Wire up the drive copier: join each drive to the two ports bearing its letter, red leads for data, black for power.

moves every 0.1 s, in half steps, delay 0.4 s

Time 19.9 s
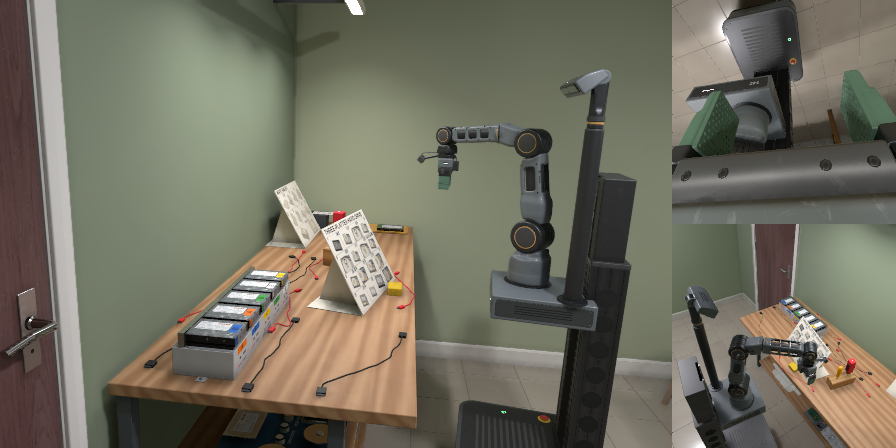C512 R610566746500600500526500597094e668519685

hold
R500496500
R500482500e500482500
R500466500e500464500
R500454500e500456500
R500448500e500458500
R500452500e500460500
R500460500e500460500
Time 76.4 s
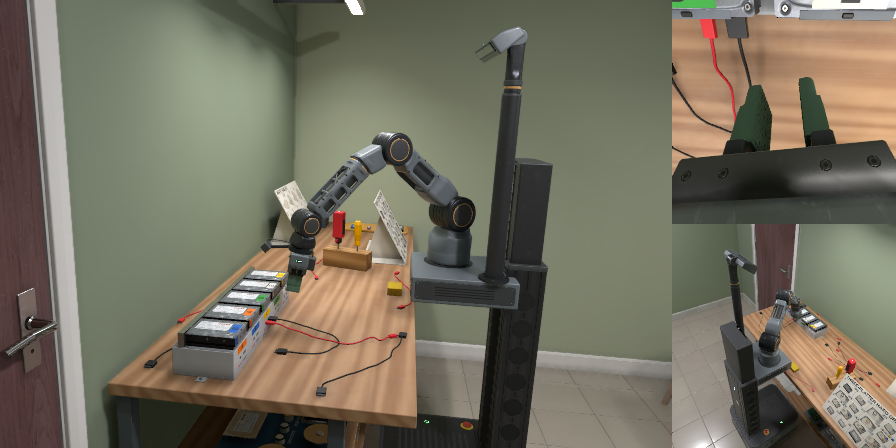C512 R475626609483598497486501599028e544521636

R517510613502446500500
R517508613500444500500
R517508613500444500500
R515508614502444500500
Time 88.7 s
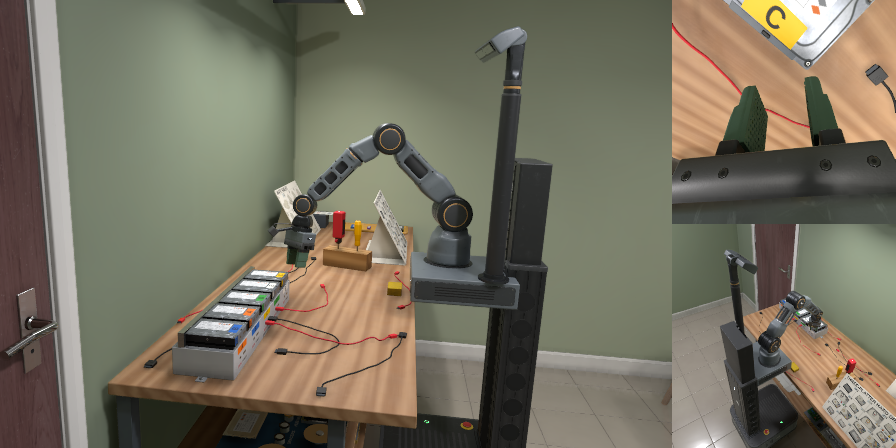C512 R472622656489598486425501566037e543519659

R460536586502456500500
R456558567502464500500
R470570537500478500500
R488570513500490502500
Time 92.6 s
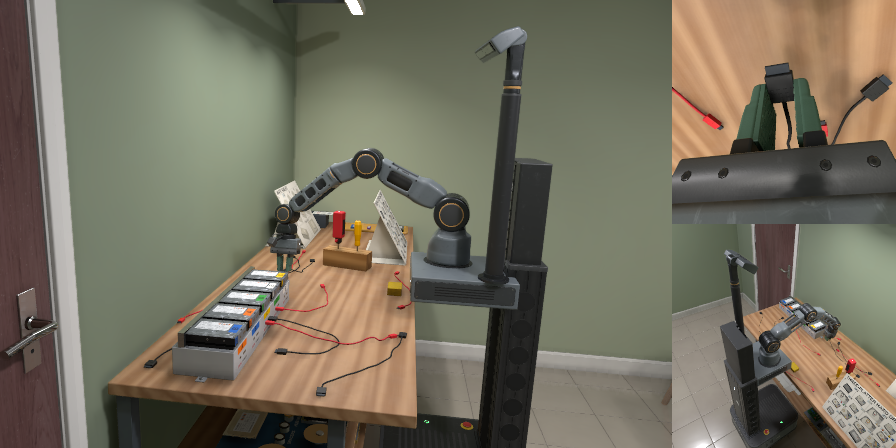C512 R460631679496599484403500524020e532534670

R522474412500554500500
R530488413498556498500
R534500413498556498500
R540510416500556500500
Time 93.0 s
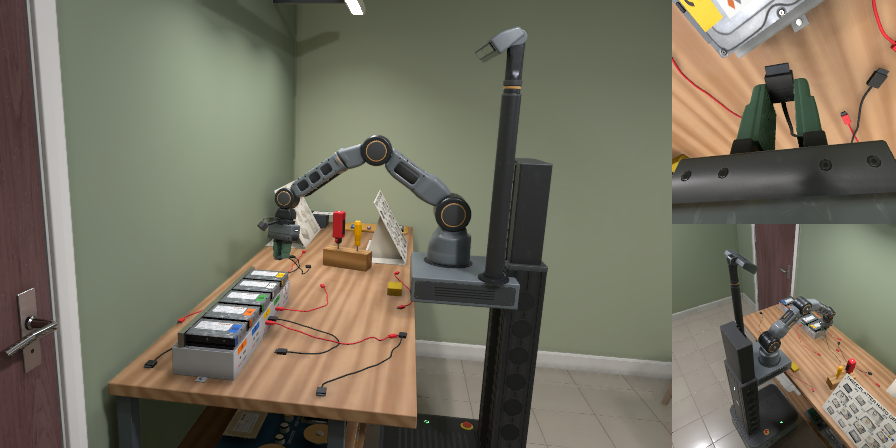C512 R460618662490599486417500556020e538524661

R543514418500556500500
R547522421500556500500
R551532425500554500500
R551542427498550500500
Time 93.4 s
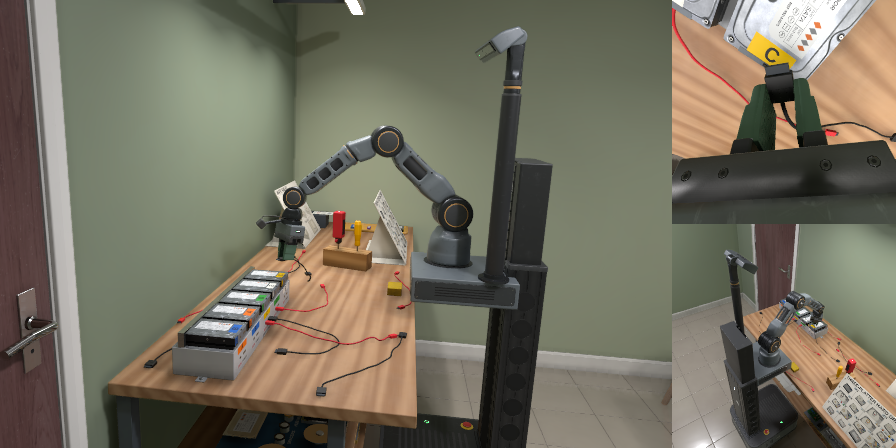C512 R466616643486599491447500585020e544518651

R546552431498544500500
R526570447500538500500
R502584466500530500500
R479578488498516500500
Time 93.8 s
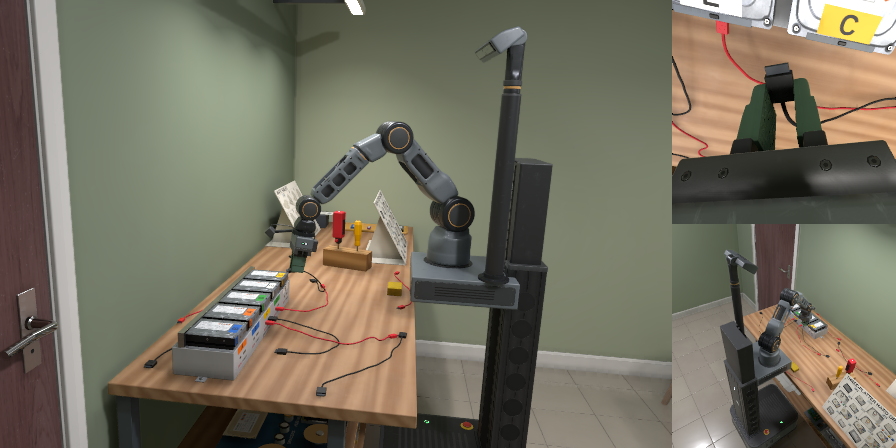C512 R477622626483598498486500599020e547517642

R466560500498506500500
R467534506
R473510505
R484500502
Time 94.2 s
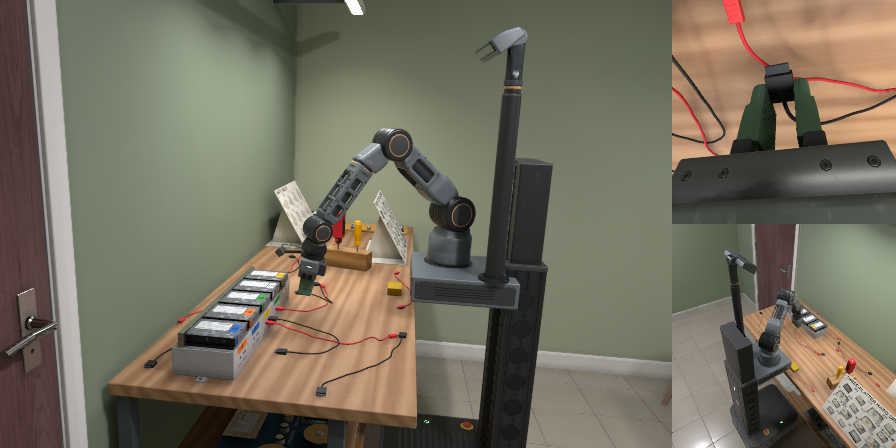C512 R481638615483599502511500599020e541526634

R492500501
hold
hold
hold
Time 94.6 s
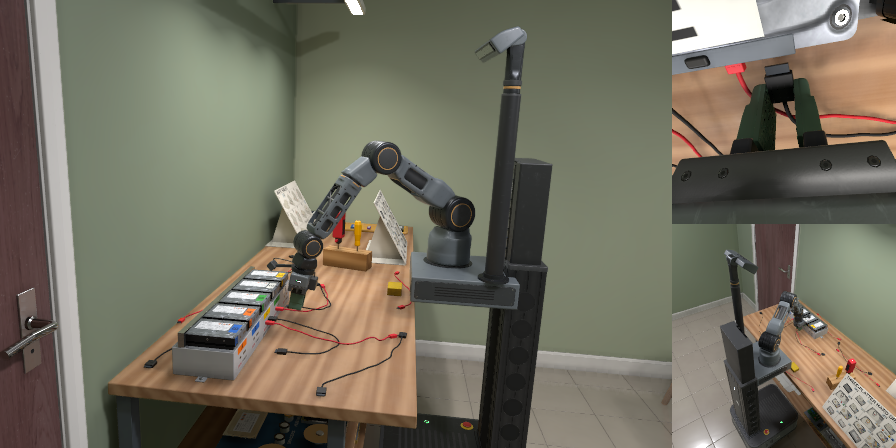C512 R475644616483599501512501599020e536532634

R496498502
R490498503
R486500502
R486500502
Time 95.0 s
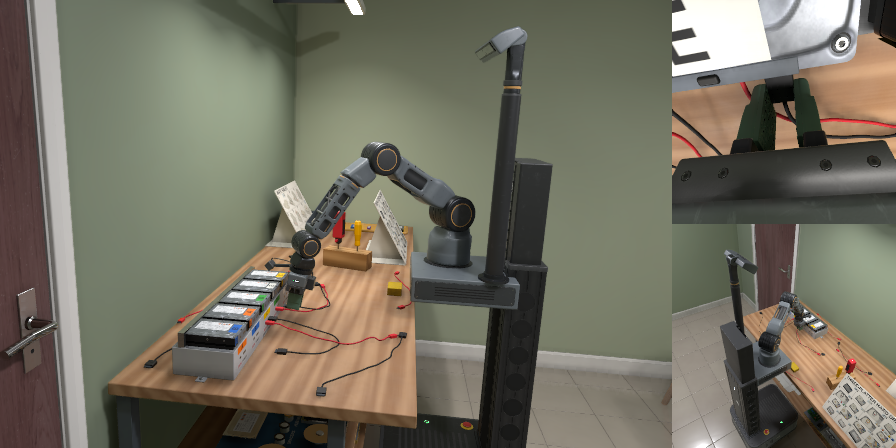C512 R474644616483599501512501599020e536532634

R488500503
R488500503
R488500501
R490500501
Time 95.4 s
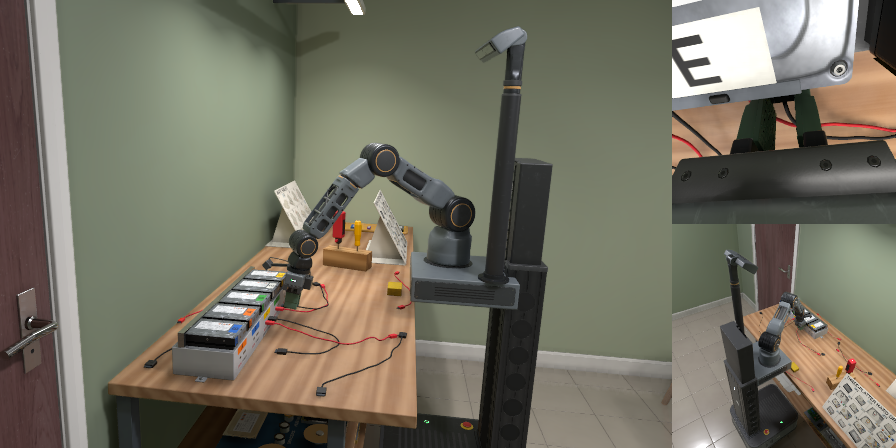C512 R471644616483599501512501599020e535533634

R488500503
R484500502
R488500501
hold
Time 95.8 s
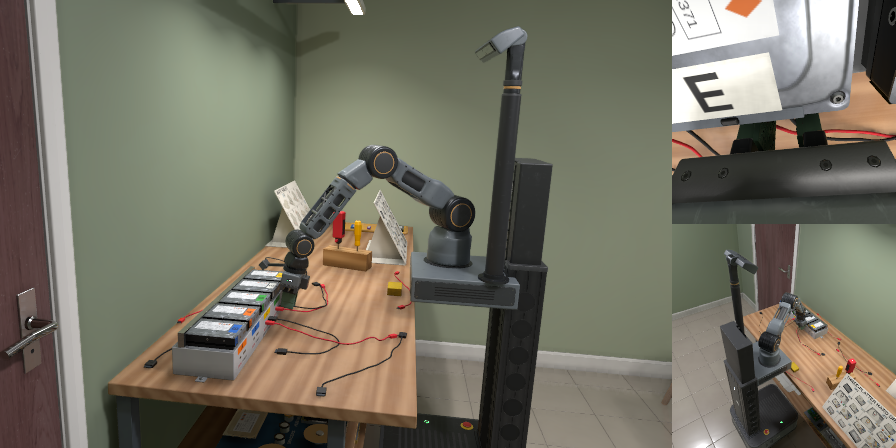C512 R469644617483599502512501599020e534535635

hold
R488500501
R486500500
R486500500
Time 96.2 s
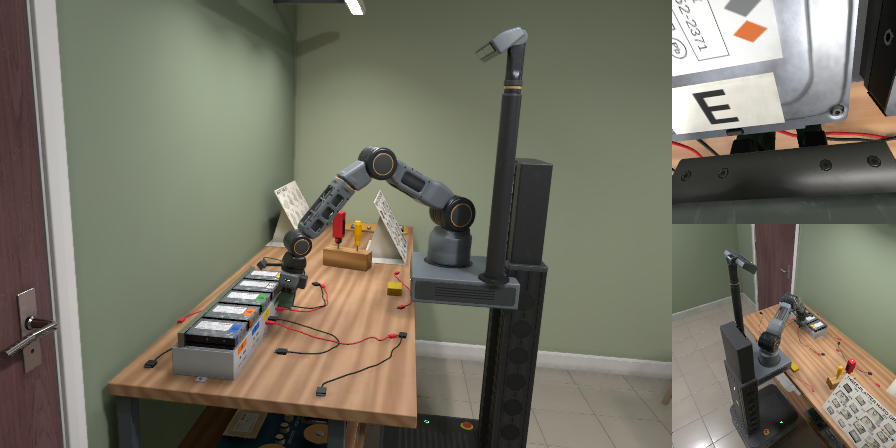C512 R468644617484599502512500599020e534536635

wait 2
R492500499
R496500500
R500500498
R504500498
